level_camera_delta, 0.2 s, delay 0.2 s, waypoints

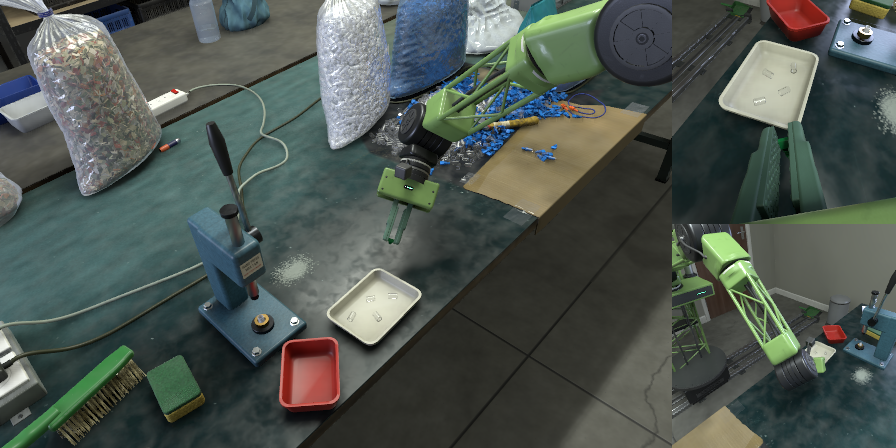R 40 683 728, -38 59 -71, -92 -27 27, 10. Base. Camera 753, -6 65 76, 100 10 0

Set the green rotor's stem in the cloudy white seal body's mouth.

R451490473463530501490
